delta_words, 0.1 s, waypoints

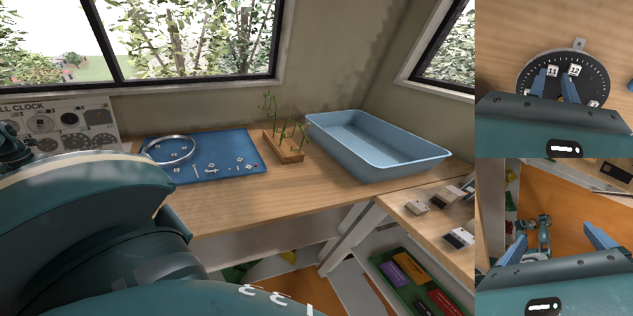R 447 86 -81, 0 100 0, 71 0 -71, 110. L -651 425 381, 0 100 0, 98 0 18, 30. Base. Head 45 38. Camera 490, 0 62 79, 100 0 0

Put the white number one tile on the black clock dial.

R right 0 L right 17 up 17 away 7 tipaway 0 B500500500
